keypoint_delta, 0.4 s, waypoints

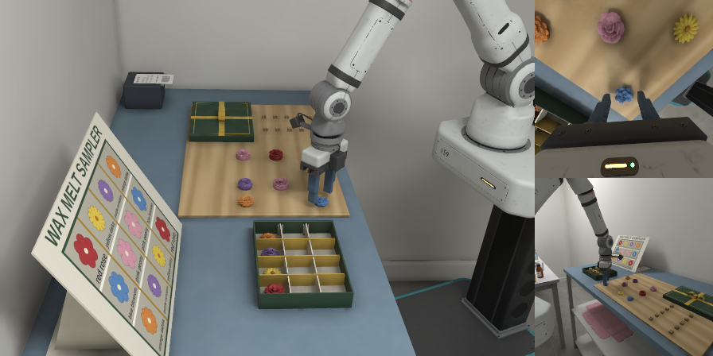R 150 682 1084, 0 100 0, 66 -1 75, 48. Base. Camera 721, 2 51 86, 100 -4 0

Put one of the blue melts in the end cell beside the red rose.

R499515500500500500501500500
